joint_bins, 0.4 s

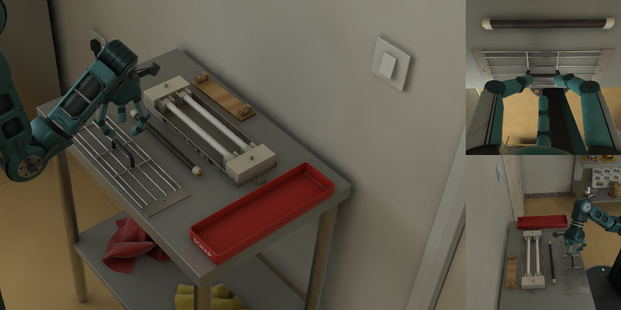R joints 19 1 126 35 -102 134, 387 -41 105, 0 0 -100, -74 -67 0, 41, tips 0 -29 153, 25 14 153, -25 15 152. Torso joints 714. Base. Camera -585 -931 1228, 63 38 -68, 55 -83 4

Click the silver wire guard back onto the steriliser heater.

128 116 104 125 158 108 77 128 126 128 129 129 128 128 128 128 128 128 128 128
